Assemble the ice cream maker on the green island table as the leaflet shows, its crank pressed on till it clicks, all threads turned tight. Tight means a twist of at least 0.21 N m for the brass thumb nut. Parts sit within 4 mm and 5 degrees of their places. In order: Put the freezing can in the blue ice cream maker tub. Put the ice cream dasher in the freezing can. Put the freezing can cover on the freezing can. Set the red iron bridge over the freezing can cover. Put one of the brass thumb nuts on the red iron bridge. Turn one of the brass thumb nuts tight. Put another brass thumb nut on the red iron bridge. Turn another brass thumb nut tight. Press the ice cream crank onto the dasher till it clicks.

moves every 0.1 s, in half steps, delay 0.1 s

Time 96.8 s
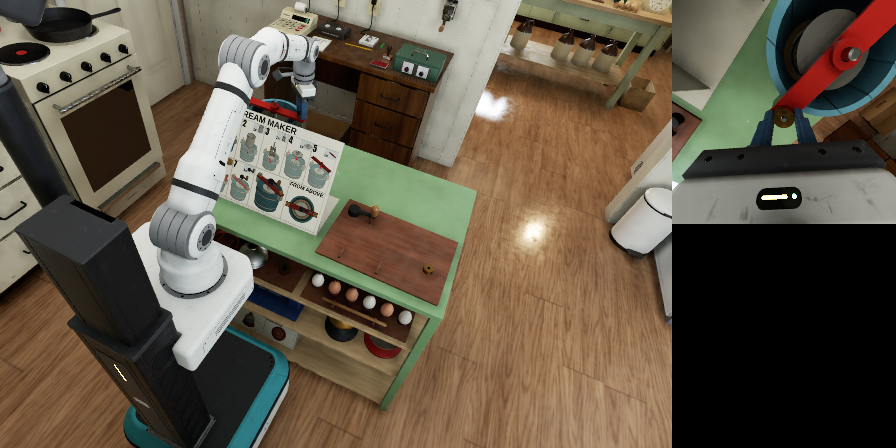C547 R488689554501600500462500592029e455605471

R500500500500588500500
R500500500500610500500
R500500500500614500500
R500500500500616500500
R500500500500616500500
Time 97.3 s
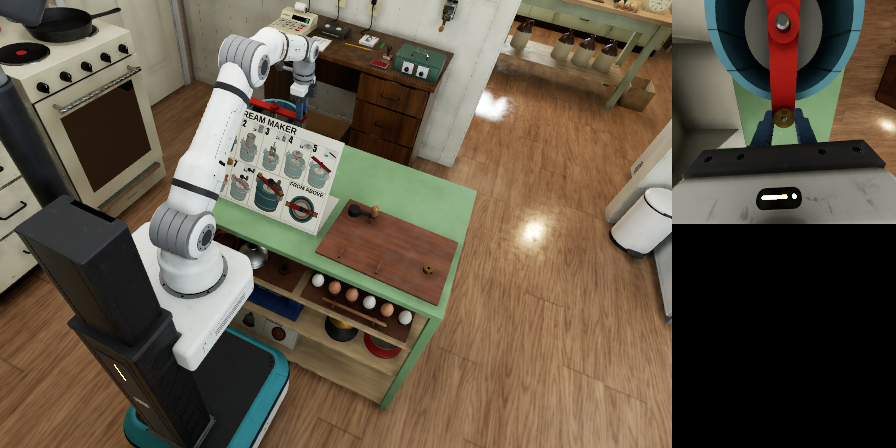C547 R488689553501600501543499590029e455605471

R500500500500616500500
R500500500500616500500
R500500500500614500500
R500500500500614500500
R500500500500616500500
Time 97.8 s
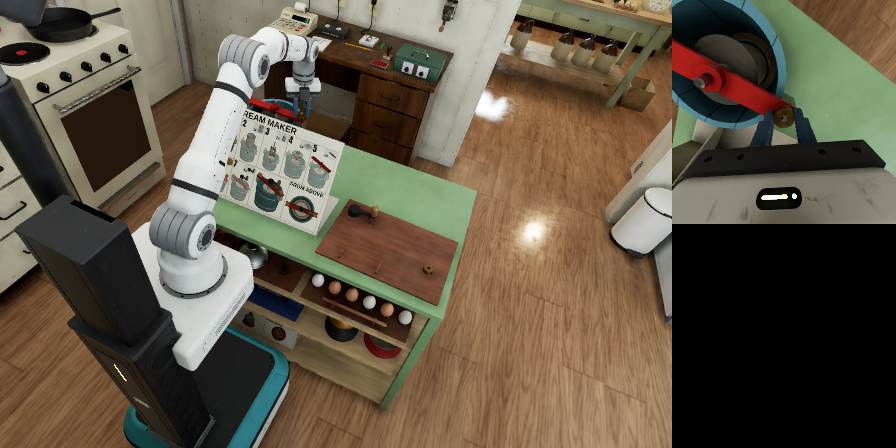C547 R488689553501600501600499509029e455605471

R500500500500616500500
R500500500500616500500
R500500500500616500500
R500500500500614500500
R500500500501614502500
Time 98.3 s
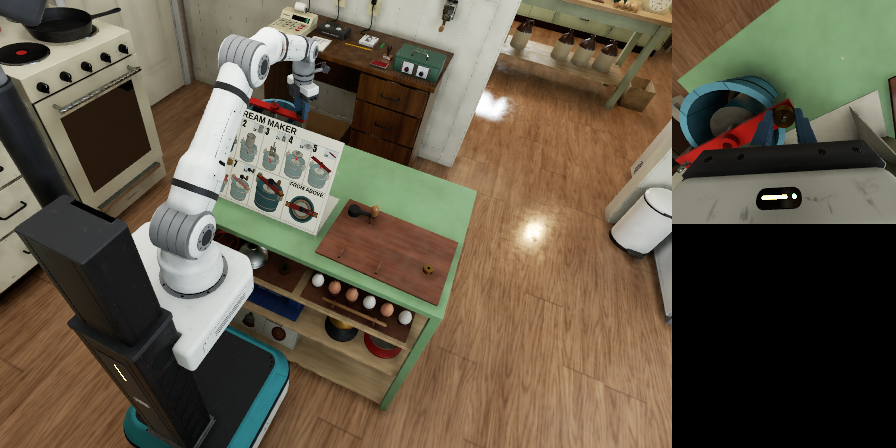C547 R488689553501600500549500413029e455605471

R500500500501616502500
R500500500500616500500
R502500499500616500500
R502500499500614500500
R502500499500614500500
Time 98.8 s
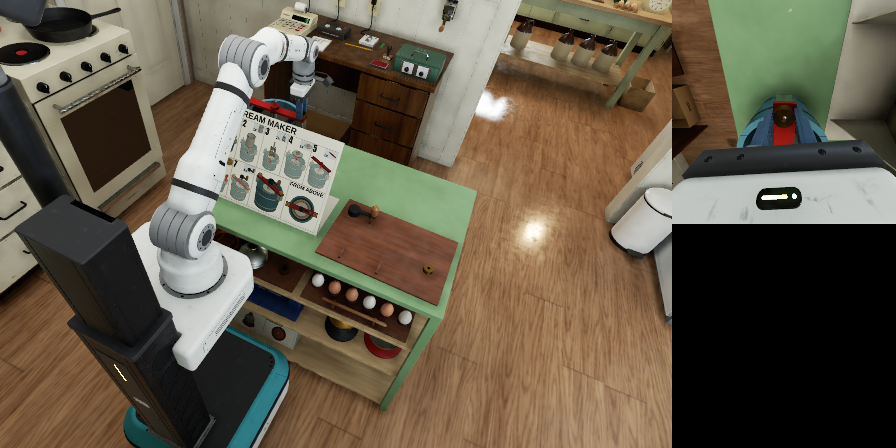C547 R488689554501600500449501414029e455605471

R502500499500616500500
R502500499500616500500
R502500499500612500500
R502500499500592500500
R502500499500566500510
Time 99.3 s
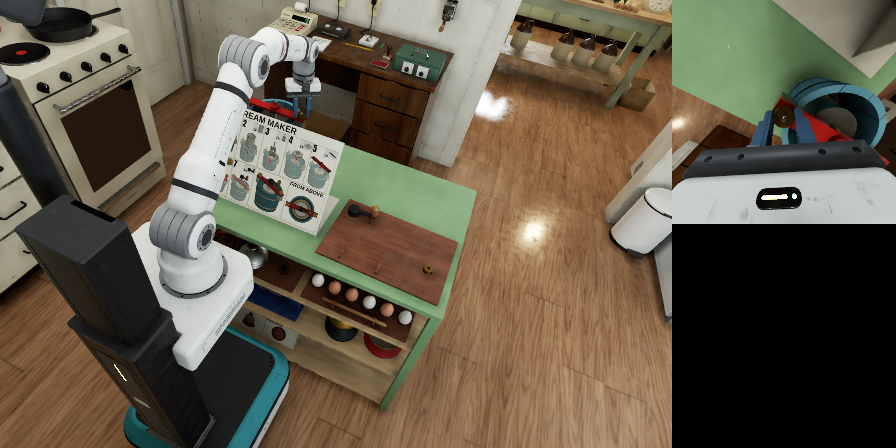C547 R488689554501600500401501487029e455605471

R502500499500538500509
R500500500500520500500
hold
hold
hold
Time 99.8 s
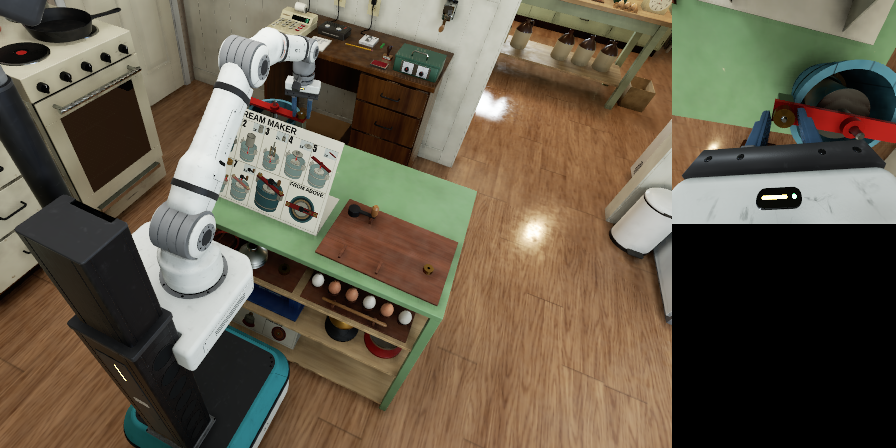C547 R488689554501600500401501513038e455605471

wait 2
R499500498500454500500
R499500498500408500500
R500498500500388500500
R500498500500388500500
R502500499500386500500
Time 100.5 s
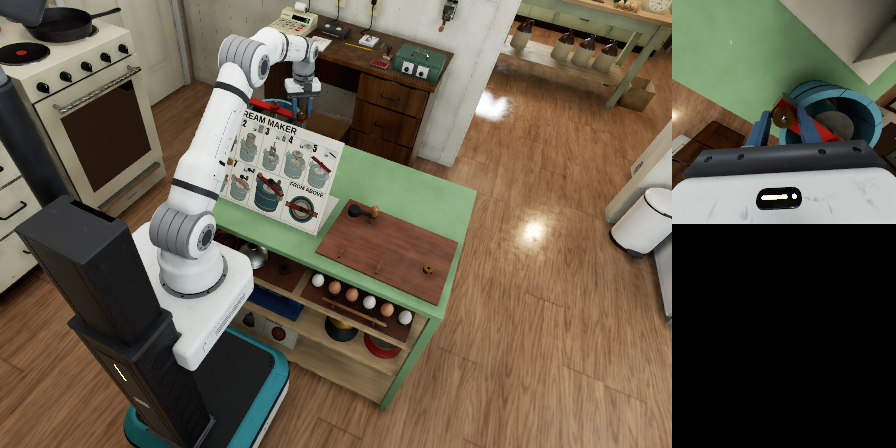C547 R488689554501600500408501462038e455605471

R502500499500386500500
R500500500500386500500
R500500500500386500500
R499500498500386500500
R499498498500386500500
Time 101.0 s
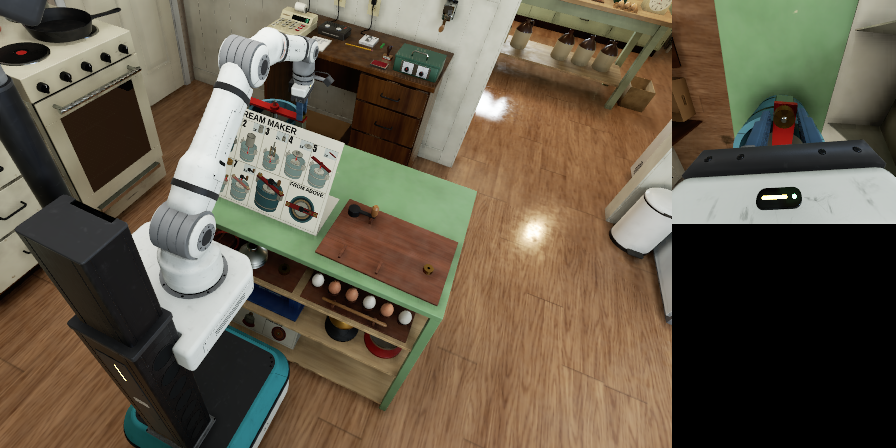C547 R488689553501600501495501400038e455605471

R500498500500386500500
R500500500500386500500
R500500500500386500500
R500500500500386500500
R500498500500386500500
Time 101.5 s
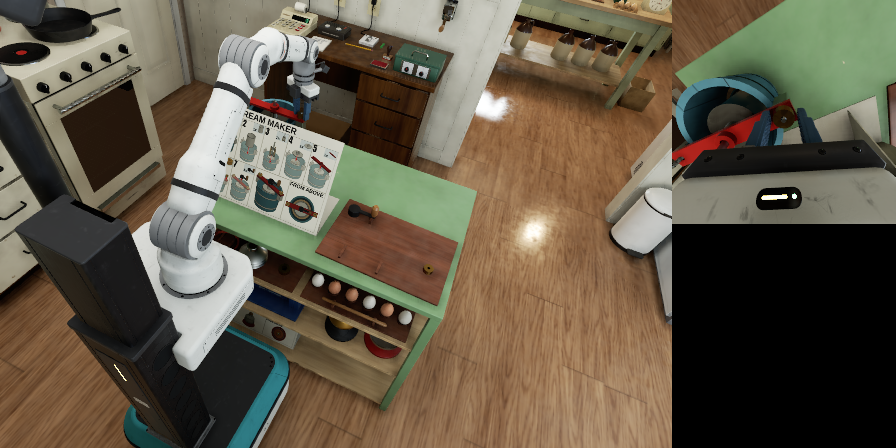C547 R488689553501600501577500436038e455605471

R500500500500388500500
R500500500500388500500
R499500498500386500500
R499500498500386500500
R500498500502392499462
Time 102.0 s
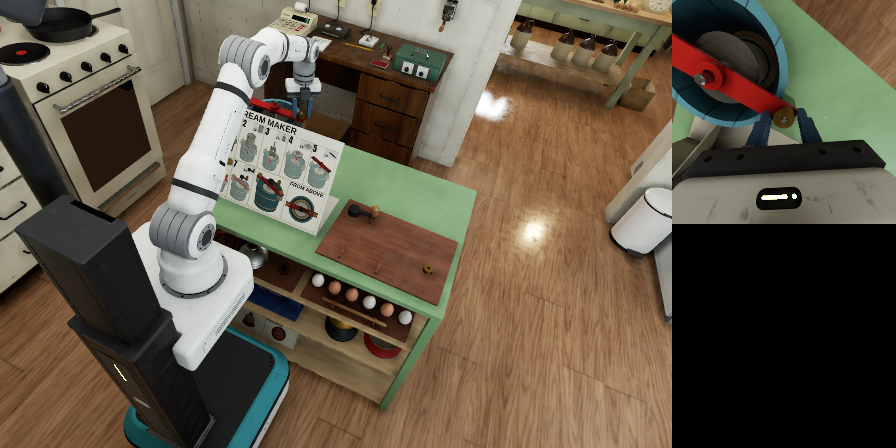C547 R488689553500600500590500543038e455605471

R500498500502424499500
R500500500499460498500
R500500500499484498500
R500500500500496500500
hold
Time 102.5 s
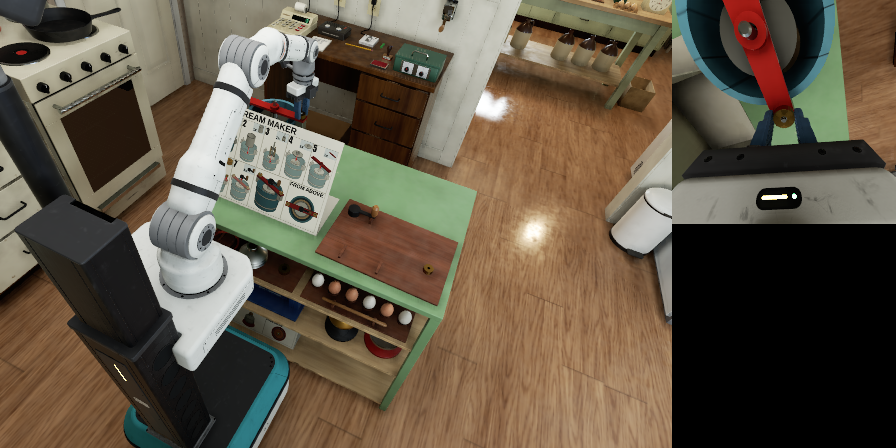C547 R488689553501600500560499580029e455605471

R500500500500508500500
R500500500500546500500
R500500500500586500500
R500500500500606500500
R500500500500610500500
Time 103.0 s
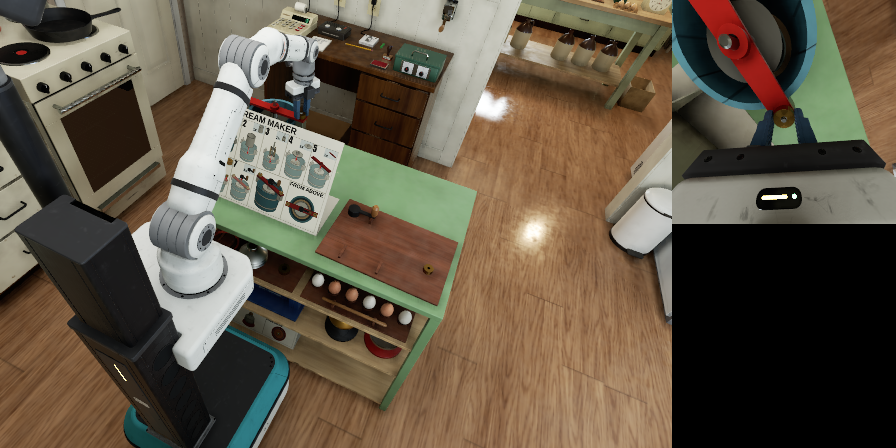C547 R488689553501600500582499557029e455605471

R500500500500612500500
R500500500500612500500
R500500500500612500500
R500500500500612500500
R500500500500612500500
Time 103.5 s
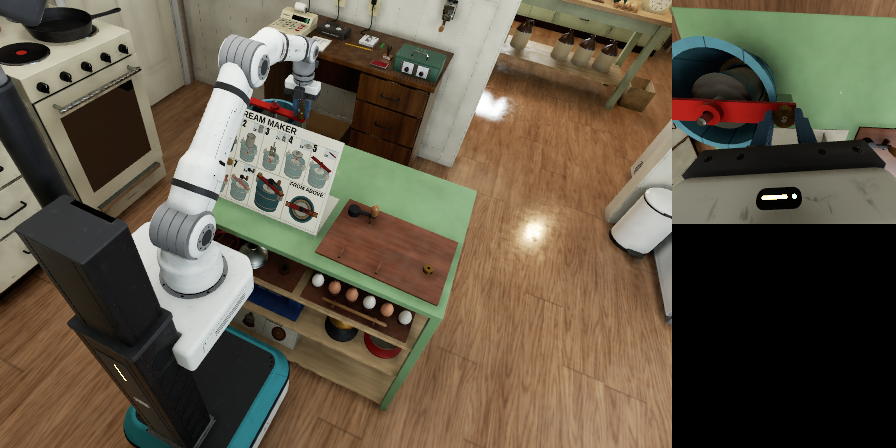C547 R488689553501600500588499452029e455605471

R500500500500612500500
R500500500500612500500
R500500500500612500500
R500500500500610500500
R500500500500610500500
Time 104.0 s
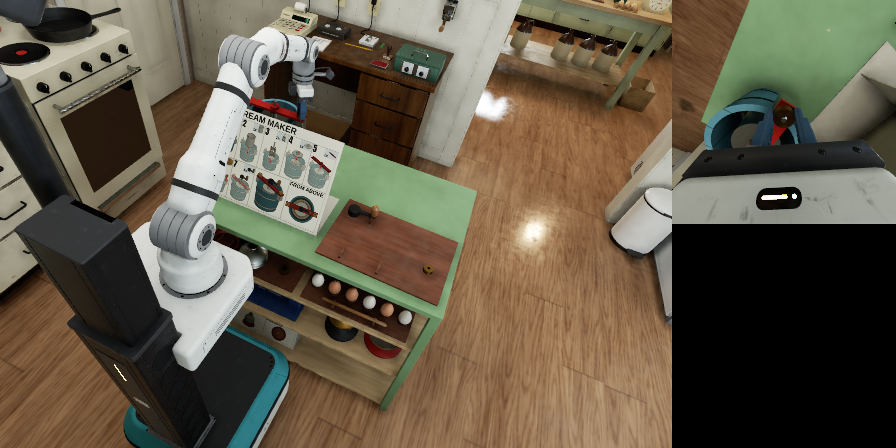C547 R488689553501600500506500400029e455605471

R500500500500612500500
R500500500500606500500
R500500500500568500500
hold
hold
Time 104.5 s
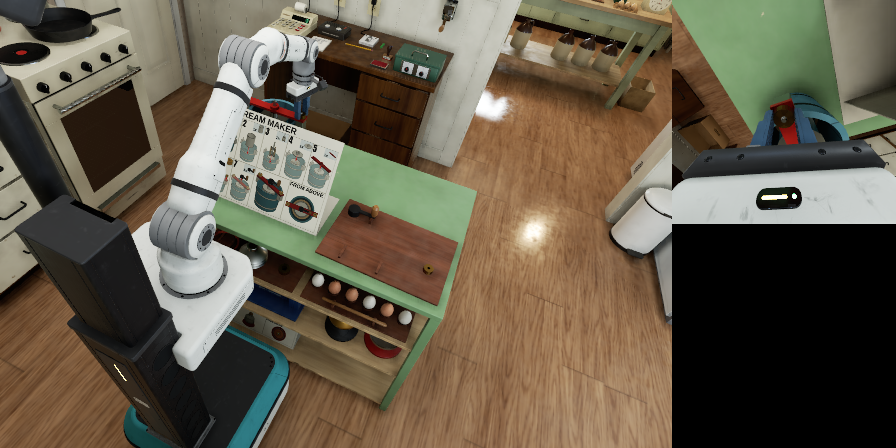C547 R488689554501600500433501426029e455605471

hold
R500500500500516500500
R500500500500530500500
R500500500500524500500
hold
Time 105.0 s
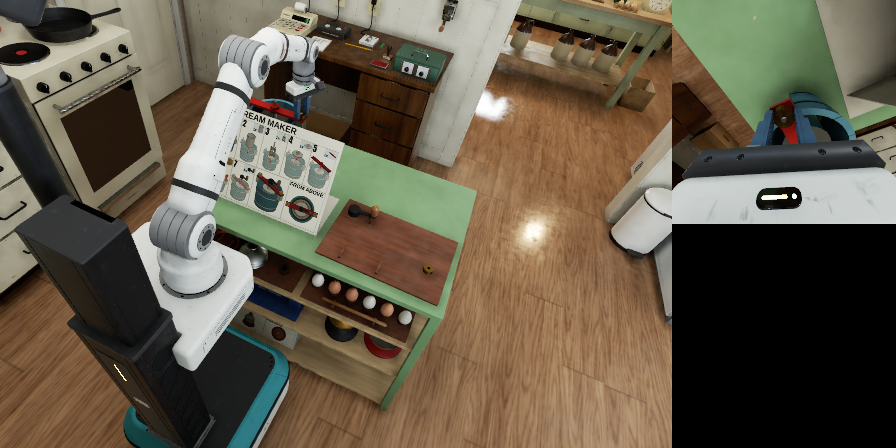C547 R488689554501600500426501433029e455605471

hold
R502500499500518500500
R502500499500530500500
R500500500500524500500
R500500500
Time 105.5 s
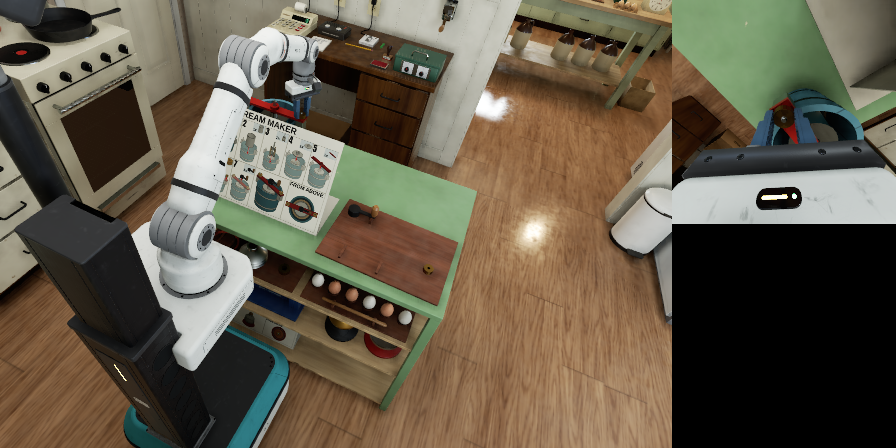C547 R488689553501600500417501444028e455605471

hold
hold
R500500500500502500522
hold
hold
hold
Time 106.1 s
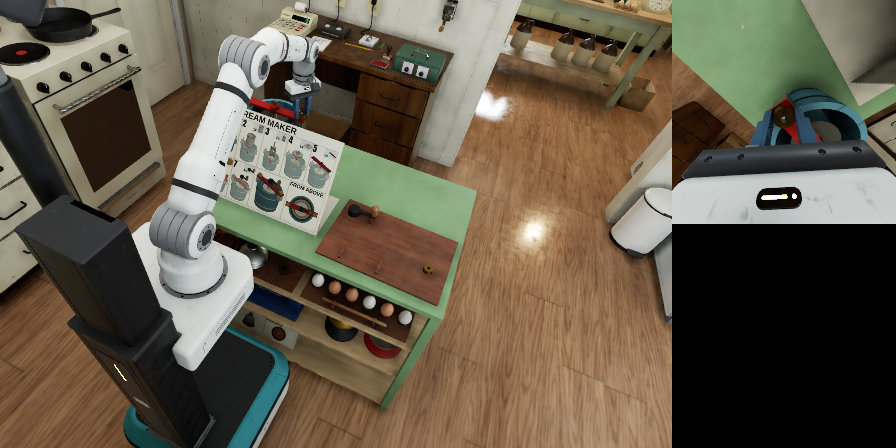C547 R488689553501600500415501447035e455605471

hold
hold
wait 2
R500476500
R502450499
R507420492502498499500
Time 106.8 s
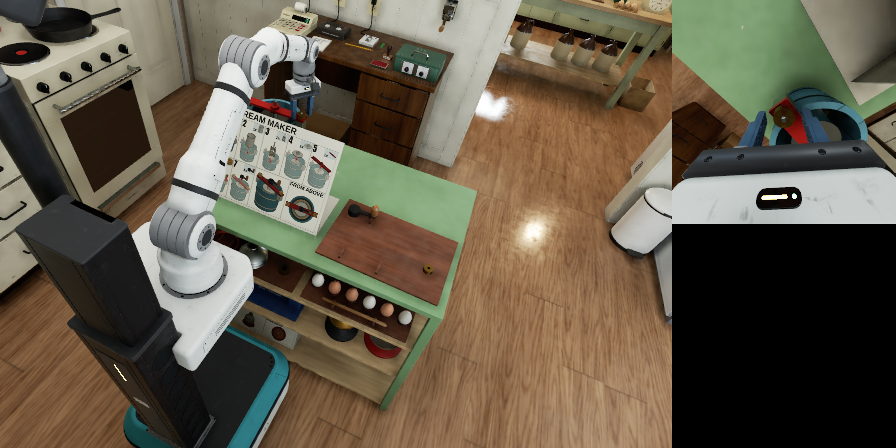C547 R488686554501600500415501447050e455604470

R517408480503494498500
R536416458505486494500
R557438436507478490500
R571466421508472487500
R575486413507470485500
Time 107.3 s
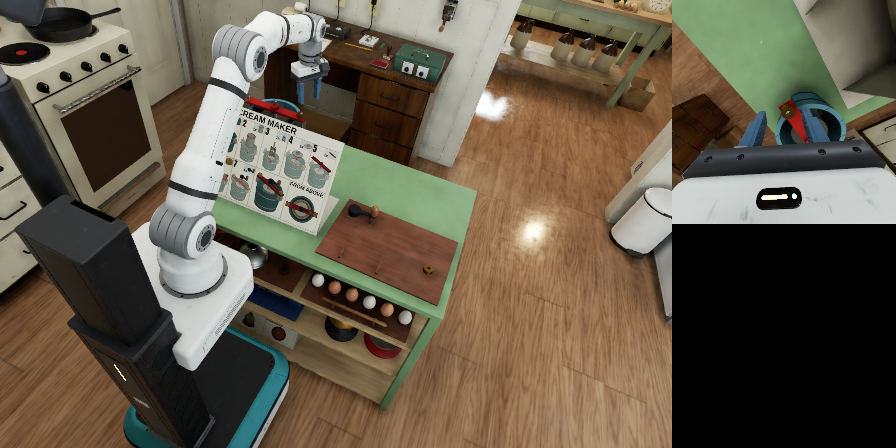C547 R497667543506600505422508438050e455592456

R575498413507470485500
R577502412505470486500
R577504412505470486500
R577506412502470486500
R575506413501472487500
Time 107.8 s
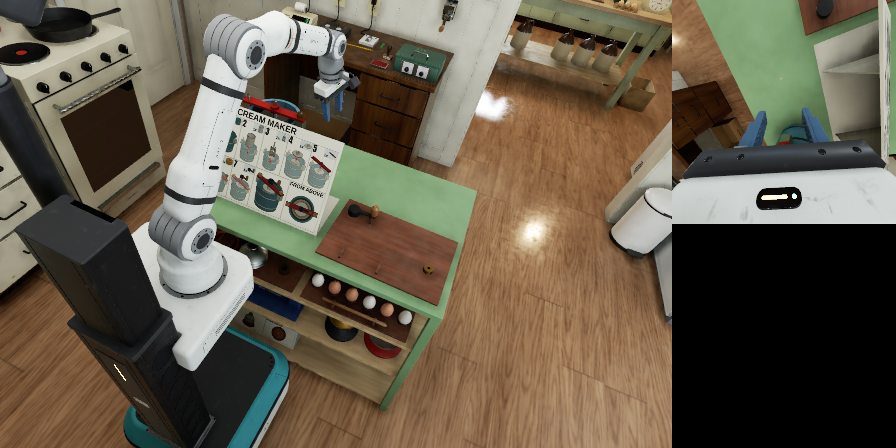C547 R517667520516598514444520420050e457583439

R575508413499472488500
R575512413498472491500
R574514411497472492500
R574516411496472491500
R574518411496472491500
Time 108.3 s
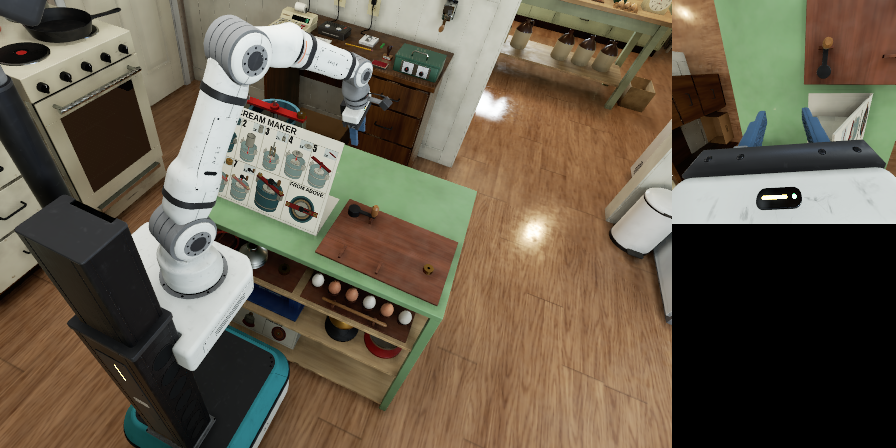C547 R536670497520596517468523408050e461580428

R574520411495474494500
R574522411492474496500
R571524411490474497500
R569526412490474497500
R569530412492474499500
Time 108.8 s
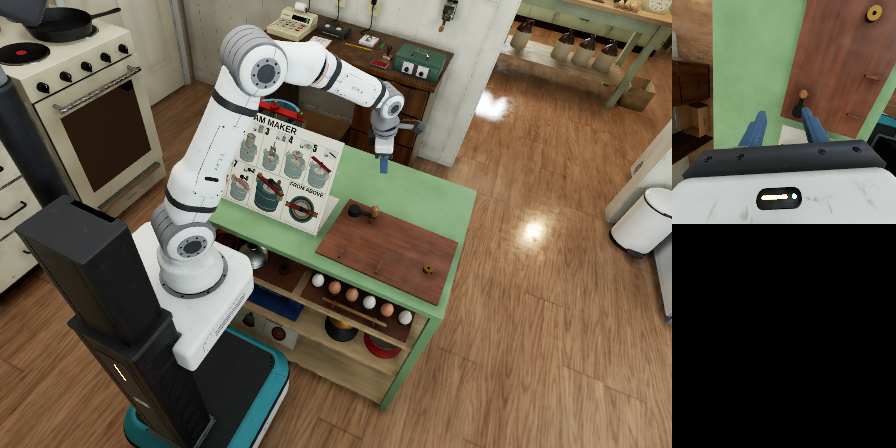C547 R555676473521596516493518402050e471583422

R569532412491474502500
R569532412491476502500
R568534413490476503500
R568536413488476504500
R568540413488474507500
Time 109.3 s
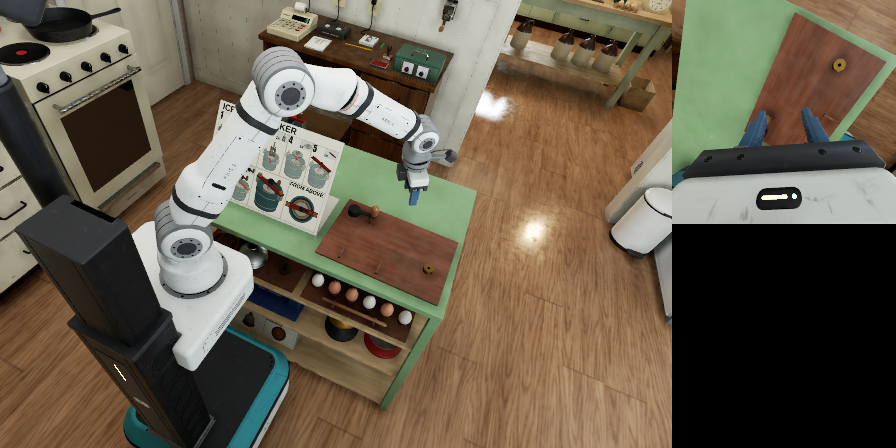C547 R571684452516598513513511401050e482588418

R566544414488474507500
R561550418489476508500
R554566428489476508500
R543582441489476508500
R526592461490478507500
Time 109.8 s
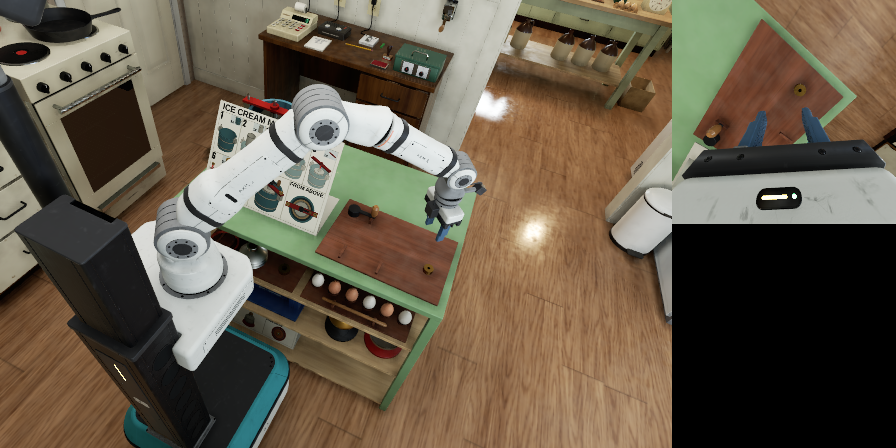C547 R587697431506600505535503406050e500602413

R512590479492482506500
R502570493495488504500
R499546498497492502500
R500520500
R500506500
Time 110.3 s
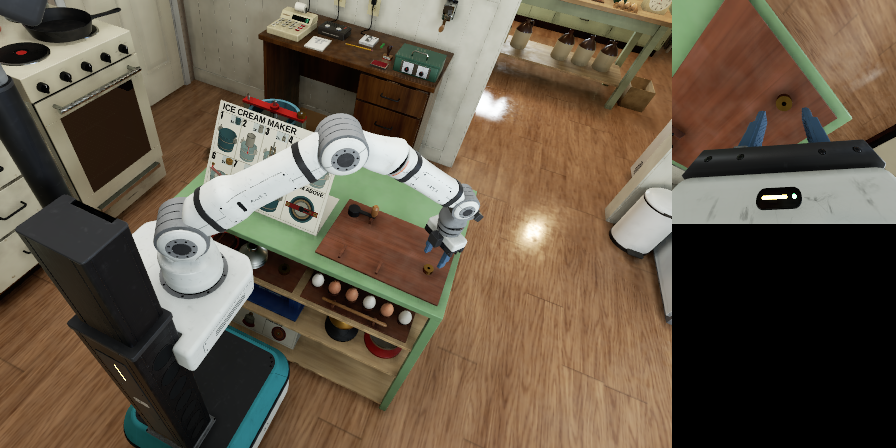C547 R591716425500600500548500412050e510615413

hold
hold
hold
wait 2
R500518500
R499538498500500500496
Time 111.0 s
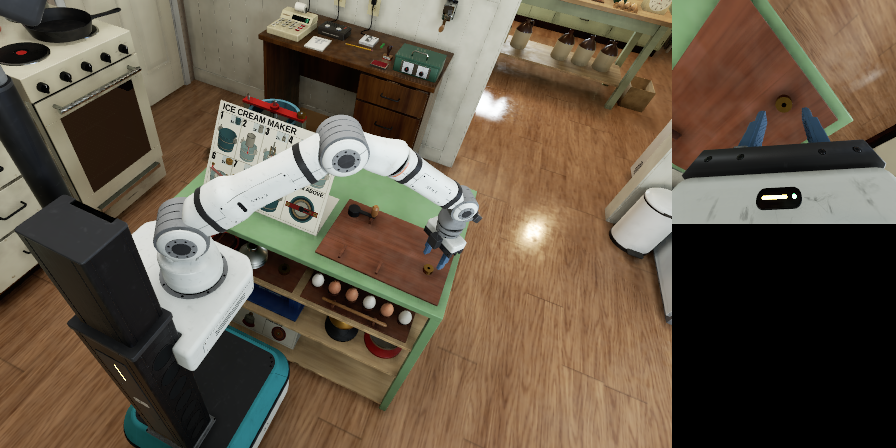C547 R591717425500600500548500412050e510615413

R499550498
R500544500500500500492
R500536500
R500528500
R500516500
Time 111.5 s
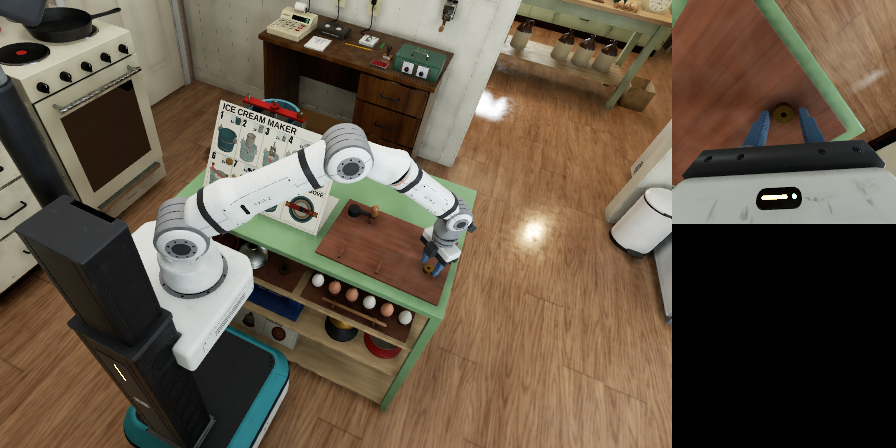C547 R591728425500600500548500413042e514621414

hold
R500500500
R500500500500500500460
R500500500500500500460
R500500500500500500460
